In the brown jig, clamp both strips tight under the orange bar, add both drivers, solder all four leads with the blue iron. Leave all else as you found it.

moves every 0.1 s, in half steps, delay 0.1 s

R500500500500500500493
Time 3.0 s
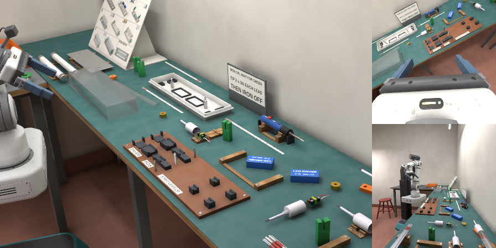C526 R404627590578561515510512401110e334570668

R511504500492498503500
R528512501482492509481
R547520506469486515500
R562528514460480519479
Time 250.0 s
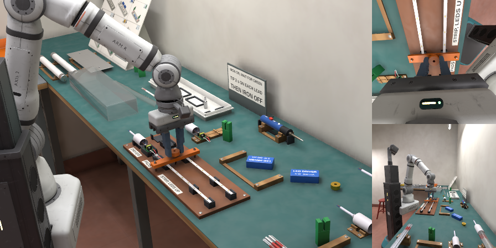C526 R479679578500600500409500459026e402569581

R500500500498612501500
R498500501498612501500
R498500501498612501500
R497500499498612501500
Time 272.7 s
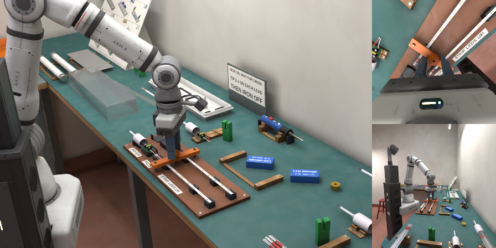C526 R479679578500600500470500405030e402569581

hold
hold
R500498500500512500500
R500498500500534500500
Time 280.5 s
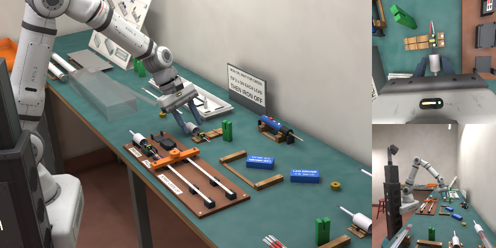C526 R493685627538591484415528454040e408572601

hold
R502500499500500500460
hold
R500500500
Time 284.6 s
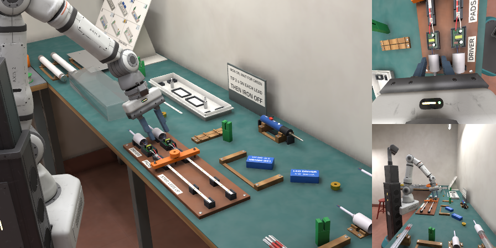C526 R468681615536592484415525453038e386566589

R503416514508500499500
R548438510515498499500
R594470502519496500500
R619494495516496498500
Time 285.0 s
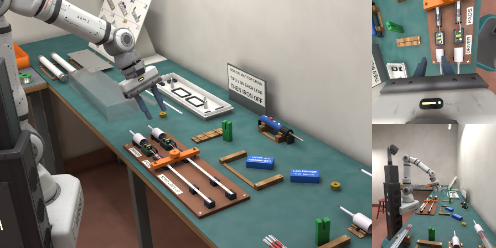C526 R470666617537592490416529454038e378565584

R621498492514498497500
R623500494512500498500
R624500491508500497500
R624502489503500497500
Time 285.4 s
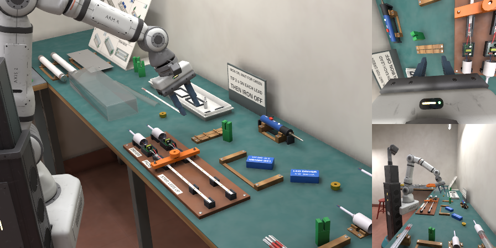C526 R495665616538593501417534456038e395568589

R622502490499500496500
R622502490494502496500
R623500487490502495503
R622500485488504496500
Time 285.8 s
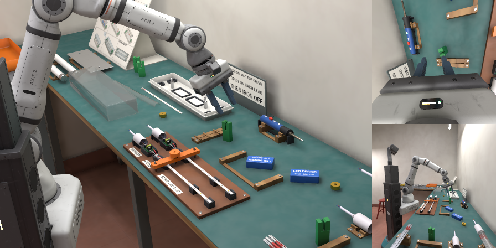C526 R521665614539592500417535456038e415574593

R620502484484504497500
R610506486482504496500
R594510489483504495500
R559522493
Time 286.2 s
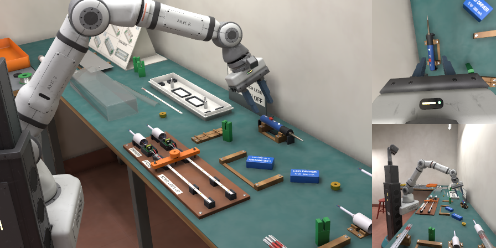C526 R546665611541591490417532455041e435586597

R525530497495502498500
R504520501
R501506502
hold
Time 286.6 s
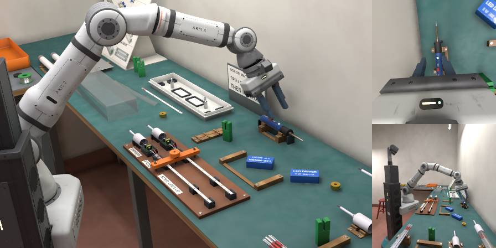C526 R554670611542590485416531455041e442593599

hold
R500520500
R502540499
R502548499
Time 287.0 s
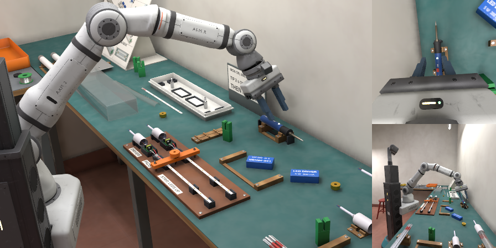C526 R554672611542589485417531455041e443593599

R500544500500502500500
R500534500
R500524500
R499512498
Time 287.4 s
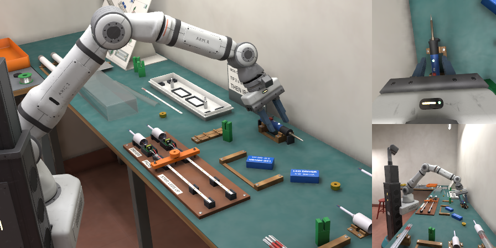C526 R555681611542589484416531455041e445596599

hold
hold
R500498500500500500460
hold
hold
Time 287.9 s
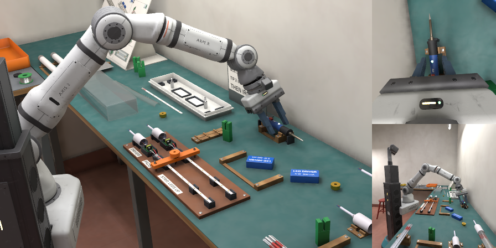C526 R554682610542589484416531455039e445596599

hold
hold
hold
hold
hold
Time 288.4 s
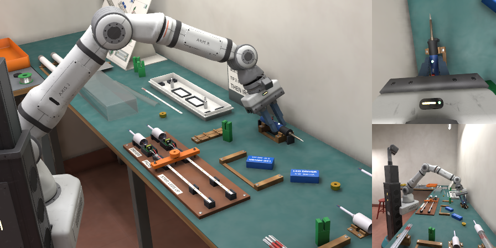C526 R554682610542589484416531455021e445596599

R501476502
R500450500
R498418501
R491402499501500502500
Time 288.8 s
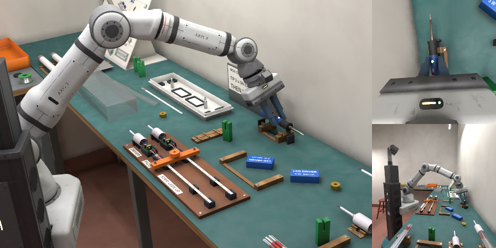C526 R554675610542589484416531455021e444595599

R462404501508500505500
R429422502516500509500
R399454503522500513500
R382484504524500515500
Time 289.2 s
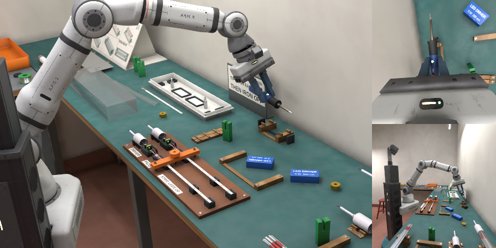C526 R544657611538592491415531458021e435586596

R376500504527500516500
R374500503528500518500
R374500505528500518500
R374502505527500516500
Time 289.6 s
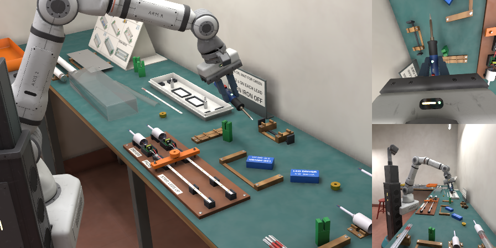C526 R518656611527596510412529463021e417575590

R374502503529500515500
R374500505529500515500
R374498505529500515500
R376500504527500516500
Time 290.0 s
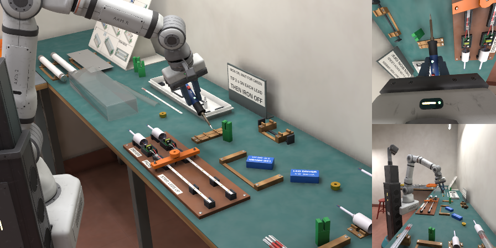C526 R492656612518594529409527469021e397568585

R393510503524500513500
R414520503520500510500
R448530502513500508500
R479532501
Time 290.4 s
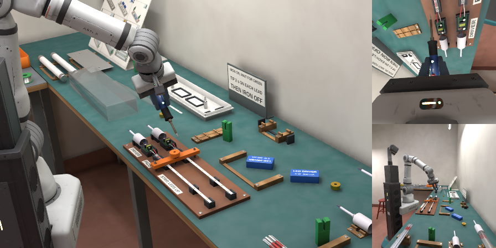C526 R471659612510589544407524473021e382566583

R498522501
R500508500
hold
hold
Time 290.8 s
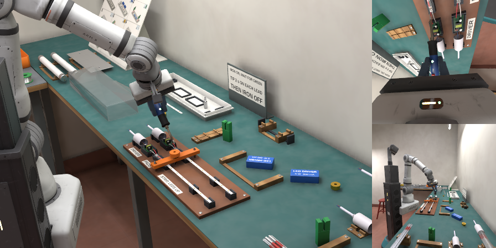C526 R470662612509589545407523473021e383566583

R501506497
R503512497
R504514499
R502510499
R500506500
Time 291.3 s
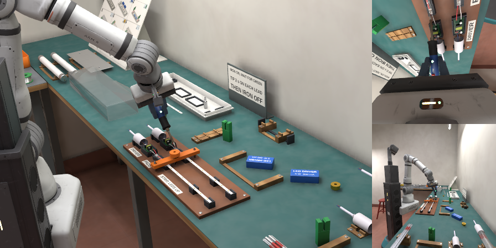C526 R470665612509589545406523473021e385566583

R500502500
hold
hold
hold
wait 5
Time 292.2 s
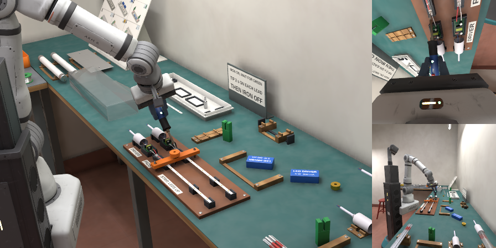C526 R470665612509589545407523473021e385566583

hold
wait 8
R500500500
R500496500
R500494500
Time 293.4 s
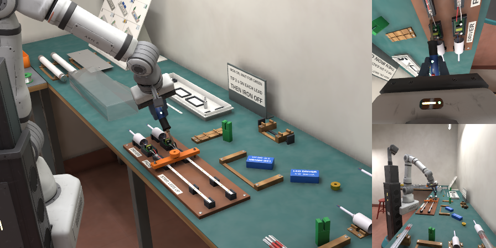C526 R470665612509589545407523473021e385566583

hold
hold
R500498500
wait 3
R499504498
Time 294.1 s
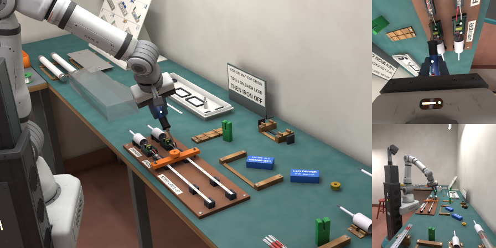C526 R470664612509589545406523473021e384566583

R497506499
R497504499
hold
hold
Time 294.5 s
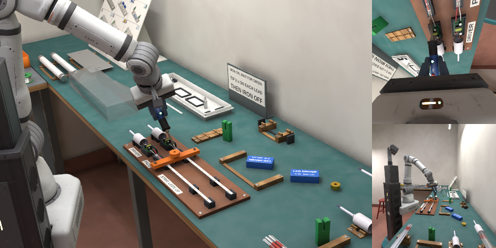C526 R470665612509589545407523473021e385566583

hold
hold
hold
hold
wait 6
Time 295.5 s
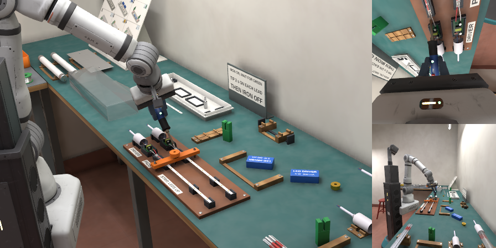C526 R470665612509589545407523473021e385566583

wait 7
R500494500
R500488500
R500486500
R500488500
hold
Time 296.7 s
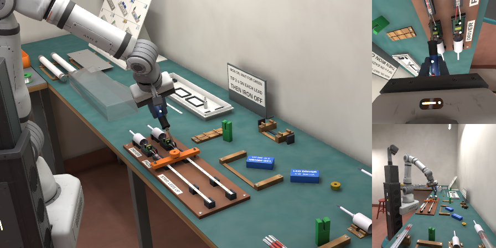C526 R470663612509589545406523473021e383566583

hold
hold
R511482500497500499500
R529466498492500496500
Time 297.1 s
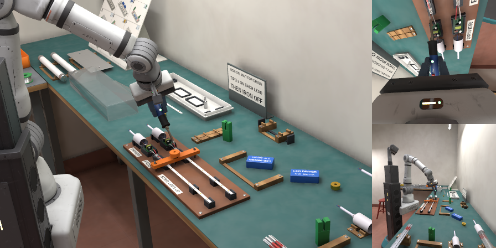C526 R470663612509589545406523473021e383566583

R565474498485500493500
R601492497477500489500
R623502498472500487500
R626502497471500485500
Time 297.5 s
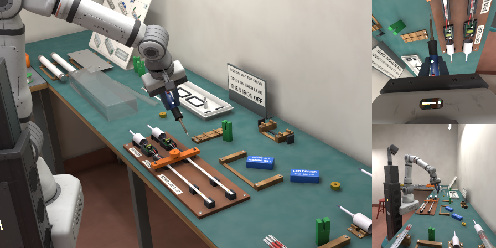C526 R483658611513593535408524471021e390566584

R630500495473500484500
R632500495473500484500
R630500495470500483500
R628498496470500483500
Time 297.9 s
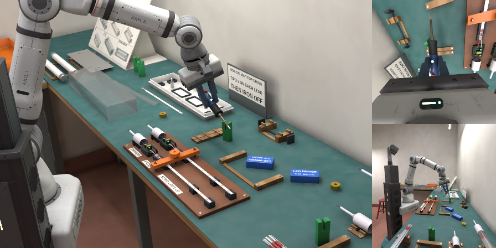C526 R510658611523596516410527465021e410572588

R630498495470500483500
R630500495472500480500
R625514497474500482500
R609532497475500484500
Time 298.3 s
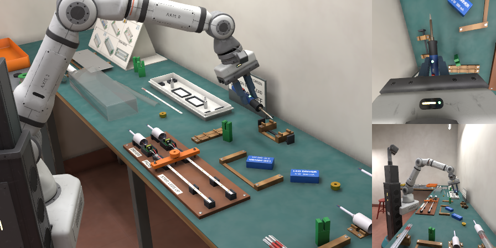C526 R537658610534594496414530459021e429582594

R575560496483500489500
R540576498491498493500
R515566499
R502546499
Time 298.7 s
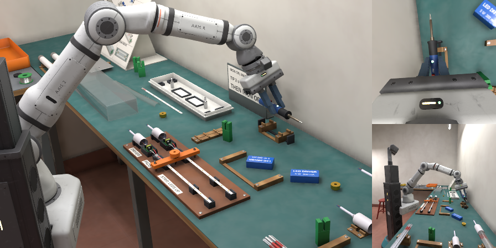C526 R554670610542589484416531455021e442593599

R497522499
hold
R500500500
hold
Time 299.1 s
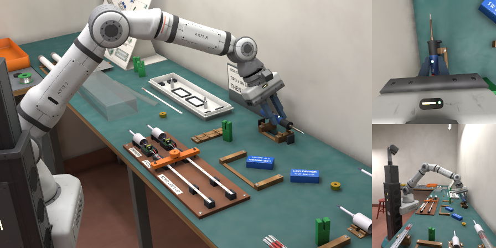C526 R555676610542589484417531455021e444594599

R500502500
R498508501
R499514503
R499518503
R500518500
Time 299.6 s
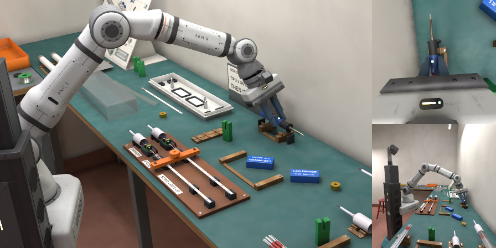C526 R554678610542589484417531455021e444595599

R500516500
R500514500
hold
hold
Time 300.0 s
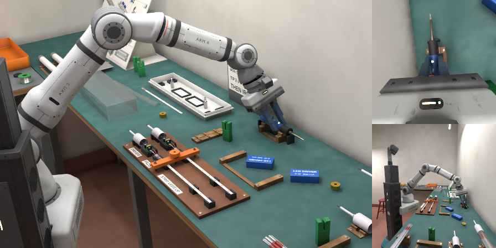C526 R555681610542589484417531455021e445596599

hold
R500500500500500500519
hold
hold
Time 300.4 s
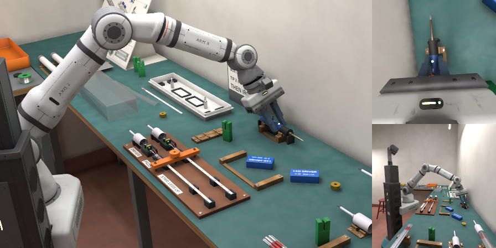C526 R555682610542589484417531455026e445596599

hold
hold
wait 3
R489476504
R477454508502502499500
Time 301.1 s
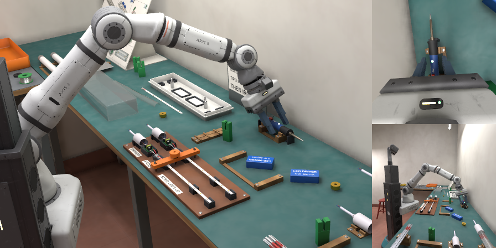C526 R555682610542589484417531455040e445596599

R475446513512516498500
R479458514524532496496
R490476512533544497500
R495488508537550497494
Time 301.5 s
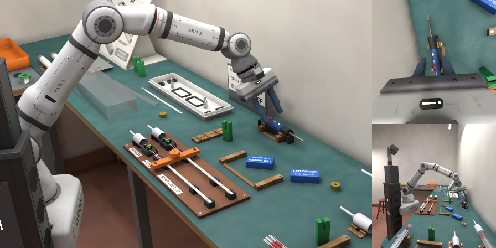C526 R550672613542590487413536468040e440590599

R499496509540552498500
R497496510540552498497
R497496510539550501500
R499498509537550502500
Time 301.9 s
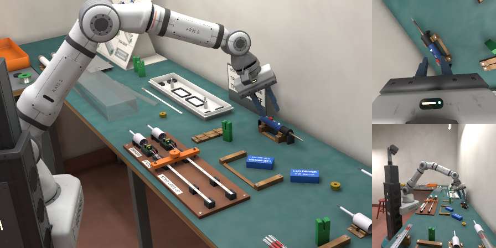C526 R549671615541591498409540513031e439589597

R499496509537552503500
R499494509538552505496
R499494509537550508500
R498496511537550508500
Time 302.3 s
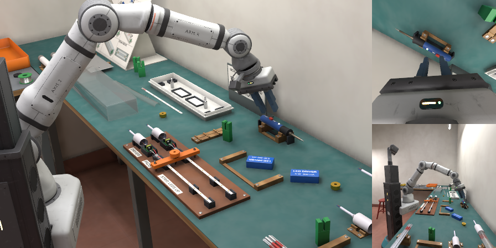C526 R549670617539592508422528556027e439589595

R497496510533546509500
R498496507529540509497
R499498504522528507500
R499498504514518503500
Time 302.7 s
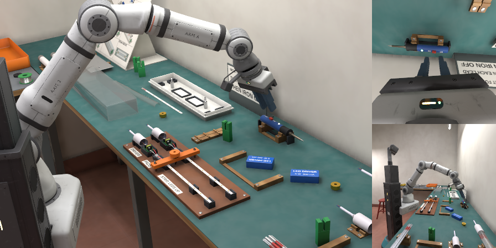C526 R548669619537591518445506583024e439589593

R499498503507510502500
hold
R500500500
hold
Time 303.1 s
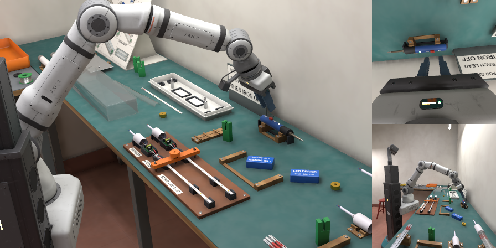C526 R548669619537590521452499588024e438588593

R500504500
R501522502
R503540501
R501542502
R501534502
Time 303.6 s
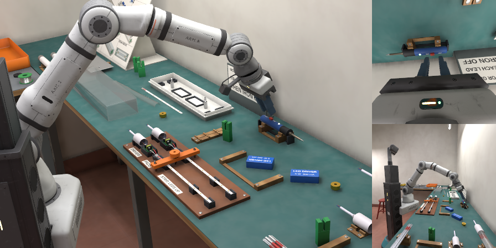C526 R549673619537590521452500588024e440590593

R496518508
R494506513
R490498514
R492498513
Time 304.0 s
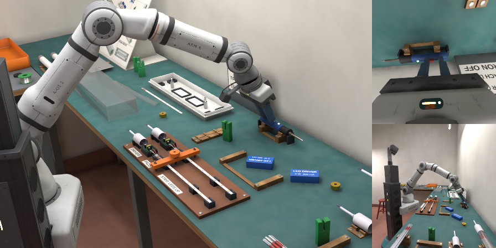C526 R548678621537590521452500588024e441591594

R500496500
R505492492
R505480490
R502474495
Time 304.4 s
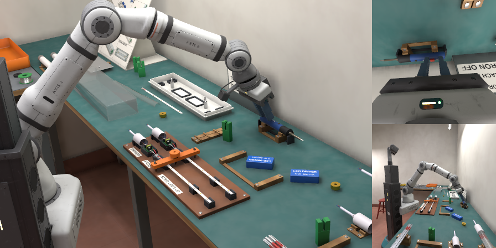C526 R548677621537590521452500588024e440590594

R500480500
hold
hold
hold
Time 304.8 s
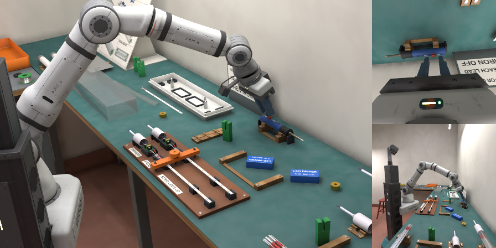C526 R548673621537590521452500588024e439589594

R491478493
R478454487498500501516
R457432475496500499500
R439426467493502498540
